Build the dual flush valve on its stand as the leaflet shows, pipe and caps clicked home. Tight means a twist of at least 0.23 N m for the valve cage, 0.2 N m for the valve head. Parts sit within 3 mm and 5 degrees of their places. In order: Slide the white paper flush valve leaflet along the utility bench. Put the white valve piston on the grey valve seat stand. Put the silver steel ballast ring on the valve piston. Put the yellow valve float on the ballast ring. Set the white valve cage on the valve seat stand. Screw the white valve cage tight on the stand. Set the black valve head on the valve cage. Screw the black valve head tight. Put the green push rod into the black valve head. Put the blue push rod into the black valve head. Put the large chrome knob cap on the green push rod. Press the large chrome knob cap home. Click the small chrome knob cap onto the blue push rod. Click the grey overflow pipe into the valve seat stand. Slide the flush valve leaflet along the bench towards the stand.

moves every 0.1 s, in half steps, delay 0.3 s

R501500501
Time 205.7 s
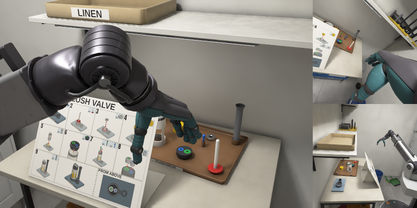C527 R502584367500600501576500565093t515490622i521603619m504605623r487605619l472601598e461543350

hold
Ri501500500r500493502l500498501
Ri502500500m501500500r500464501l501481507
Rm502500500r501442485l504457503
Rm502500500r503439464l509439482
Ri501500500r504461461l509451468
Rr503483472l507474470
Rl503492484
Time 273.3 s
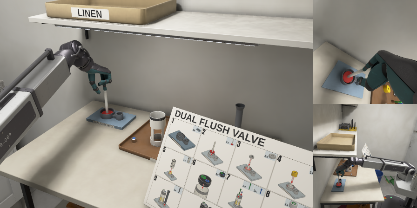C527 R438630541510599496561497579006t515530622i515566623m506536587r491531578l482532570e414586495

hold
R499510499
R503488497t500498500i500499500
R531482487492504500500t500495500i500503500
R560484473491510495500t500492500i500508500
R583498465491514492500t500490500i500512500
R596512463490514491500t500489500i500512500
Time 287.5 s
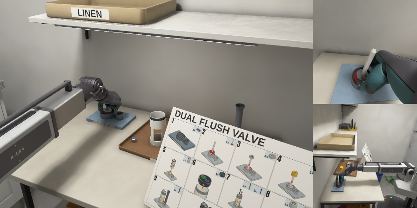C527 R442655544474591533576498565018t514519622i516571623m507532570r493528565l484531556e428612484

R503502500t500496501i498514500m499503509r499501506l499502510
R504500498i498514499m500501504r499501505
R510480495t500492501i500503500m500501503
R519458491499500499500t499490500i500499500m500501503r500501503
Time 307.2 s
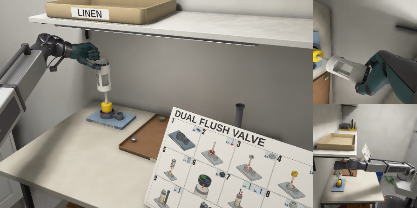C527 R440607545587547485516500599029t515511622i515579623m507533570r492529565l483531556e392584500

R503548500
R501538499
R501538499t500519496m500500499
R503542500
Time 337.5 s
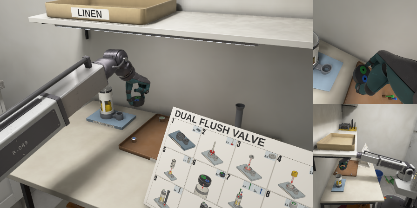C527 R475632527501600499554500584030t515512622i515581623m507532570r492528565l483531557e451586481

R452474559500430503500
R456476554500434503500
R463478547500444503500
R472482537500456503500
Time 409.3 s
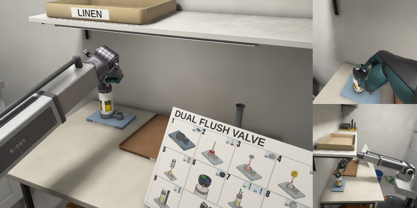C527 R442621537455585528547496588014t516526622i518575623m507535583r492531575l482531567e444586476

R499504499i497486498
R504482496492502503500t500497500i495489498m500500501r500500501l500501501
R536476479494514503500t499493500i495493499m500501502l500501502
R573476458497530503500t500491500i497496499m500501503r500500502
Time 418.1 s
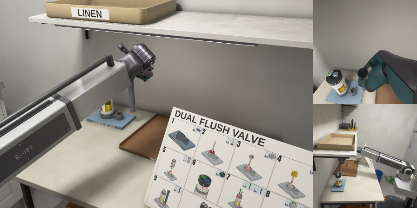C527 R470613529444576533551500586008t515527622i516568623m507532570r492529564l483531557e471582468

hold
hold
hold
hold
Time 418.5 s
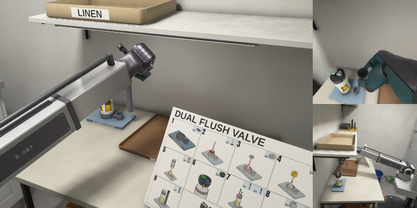C527 R469613530442575532549500587008t516527622i516568623m507532570r492529564l483531557e472582468

R481502512496500502500
R459506525492500503500
R448506531490500502500
R449506529490500502500
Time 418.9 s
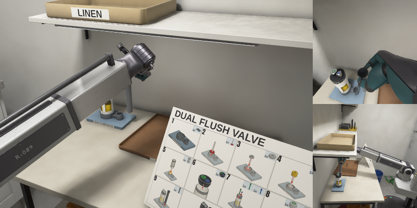C527 R467613530442575531549501587008t516527622i516568623m507532570r492529564l483531557e470582470

R466508520493500502500
R485512511497500503500
R496516504
R500518500t500515495
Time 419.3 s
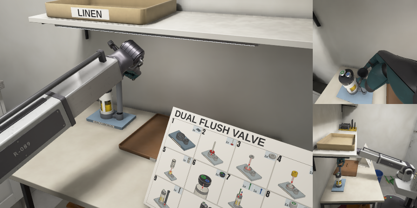C527 R457615536441576526549508587008t516527622i516568623m507532570r492529564l483531557e462582477

R501518499
R503518497
hold
R503504500
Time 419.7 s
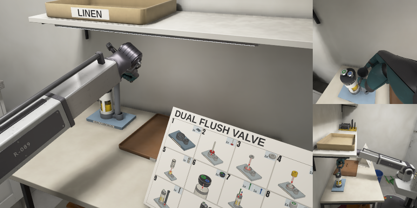C527 R456619537440576526549508587005t516529621i516565622m507532570r492529564l483531557e462585477

hold
hold
R501502499
hold
R501500499
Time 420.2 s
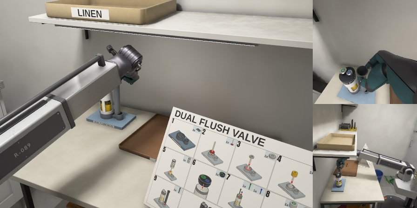C527 R457619537440576526549508587003t516531621i516565622m507532570r492529564l483531557e462586477

R501488499t501511497
R504476498
R517474491
R529482483
R540490477
R544494475
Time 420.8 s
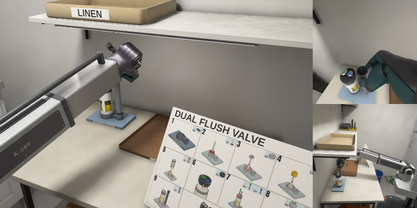C527 R458616536440576526549508587003t515530621i516565622m507532570r492529564l483531557e463583477

R540496477
R532496483t502512496i501488497
R519498491
hold
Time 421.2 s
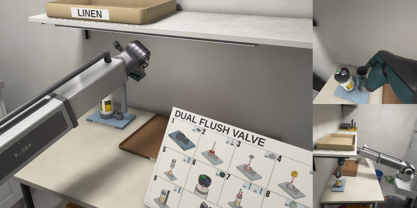C527 R465614531440576526549508587003t515530621i516565622m507532570r492529564l483531557e470581473

R503500497
hold
hold
hold
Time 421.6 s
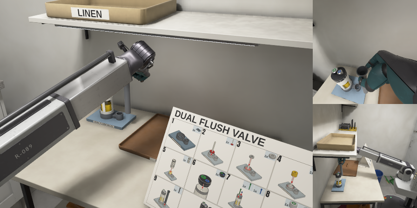C527 R468614530440576526549508587003t516530621i515565622m507532570r492529564l483531557e472581472

hold
R482506511503500500500
R461512522506500500500
R452514529507500498500
R455514526507500501500
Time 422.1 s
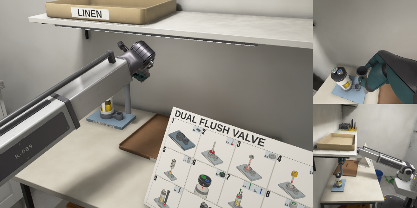C527 R467615531440576527549508587003t516530621i515565622m507532570r492529564l483531557e470582472

R470516518504500501500
R488516508503502500500
R499516501
R501516499
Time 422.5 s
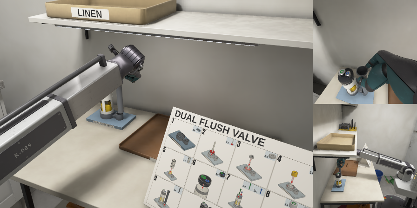C527 R457618536440575530549504587003t516530621i515565622m507532570r492529564l483531557e462586475

R501516499
R501514499
R501510499
hold
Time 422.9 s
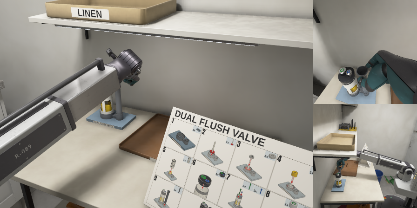C527 R457621537441575531549503587003t516530621i515565622m507532570r492529564l483531557e461589475

hold
R503498500
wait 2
R501504499t501509498i501491498
R501510499t500503499i500497499
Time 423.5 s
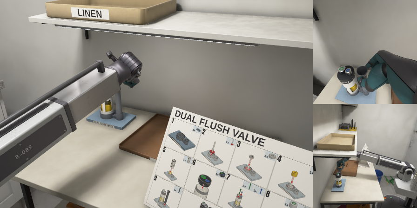C527 R457623537441575531549503587003t516530621i515565622m507532570r492529564l483531557e461590475

Rt500499500i500501500r500500501
Rr500500499
R503502500t500499500i500501500r500500499
Rt500499500i500501500r500500499
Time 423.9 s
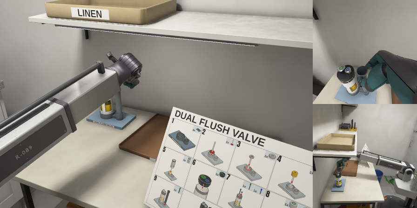C527 R457624537441575531549503587005t516529621i515566622m507532570r492529564l483531557e461591475

Rt500497500i500503500
Rt500491500i500508500m500500504r500500503l500499504
Rt500490501i500510501m500501507l499500505
R501498499m500500509r499501509l500501507
R496492502498500496500t499496500m499503510l500500507
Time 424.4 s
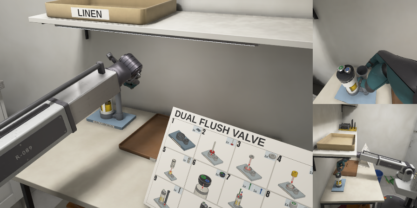C527 R457624537441575531549503587008t516527621i515568622m507532570r492529564l483531557e461592475

R490484505497500489500m499502506r499501505l500501507
R485486508494498483500m500501505r500501503l500501504
R482494508492500479500t500499500m500501503r500501503
R482498508492500479500m500501503r500501503l500501502
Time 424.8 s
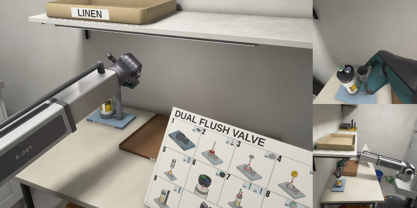C527 R456623537443576530549503587023t515518622i515578623m507534581r492530573l482531565e459589476

R485498508492500482500m500501503l500501502
R489504506494500486500m500501502l500500503
R494514503m500501502r500500501
R500522500i500501500
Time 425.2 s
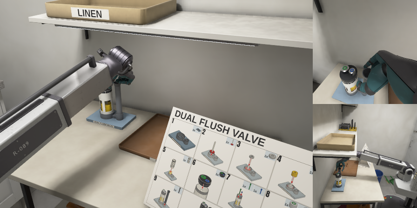C527 R452622539454585525549501587024t515517622i515578623m507535585r492531577l482532568e452585479

R501524499
R500532500
R499538501m500501503
R499538501497500503500r499501502
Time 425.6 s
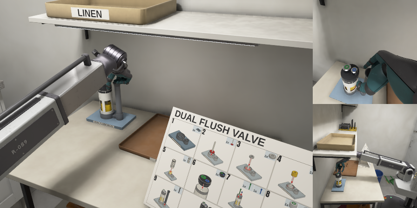C527 R451624539459588524549499587025t515517622i515578623m507535585r492531577l482532570e450587480

R497538500m500502506
Rm500502507r499501503
Rm500502508r500501504
hold
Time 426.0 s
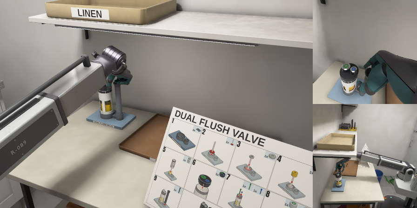C527 R452625539462589525549497587025t515517622i516578623m506535582r491531576l481532570e449587480

Rm500503509
Rm500503510r500502504
hold
Rm500503510r499502505
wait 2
Rm500504510r500501504
hold
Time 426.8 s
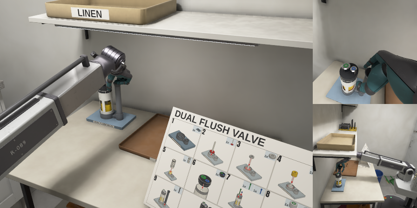C527 R452625539463589525549496587025t515517622i516578623m506536585r491531578l481532570e449587480

Rm500504511
hold
hold
Rm501505510
Rm501505510
hold
hold
Rm499505510
hold
Rr500501503
hold
hold
Rm500505511
hold
Rr500500502
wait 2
R497516503m499506510
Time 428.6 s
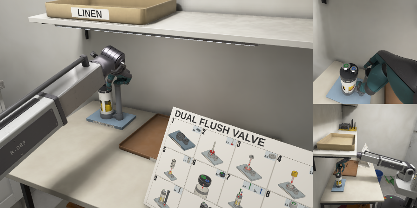C527 R452624539463589525549496587025t515517622i516578623m507536587r492531578l482532570e449587480

R499494501496500513500
R508478497502500521500
R519468488507500528500m499504507r500500499
R526470483510500531500m500498497r500500498
R526478486511500526500m500495491
R521482489508500521500
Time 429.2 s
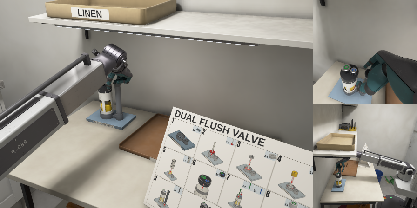C527 R452621539455586525549500587028t515517622i516578623m506541596r491531580l482532570e453584478

R512482492505500513500m500497494
R506488497
R503496500
hold
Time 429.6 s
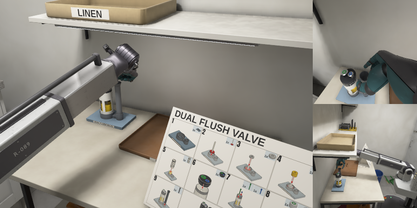C527 R456616537442575530549503587026t515517622i516578623m506537589r491532579l482532570e461584475

hold
hold
hold
hold
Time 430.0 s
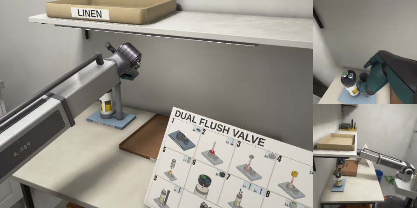C527 R456615537441575531549503587025t515517622i516578623m506536587r491532579l482532570e461583475

Rt500497501i500504500m500502504
Rt500488502i502513499m499515521
Rt500479501i505520497m498539534
Rt500477500i504520496m498561530
Ri506514497m501549516
Rm502534502
Rt500497499
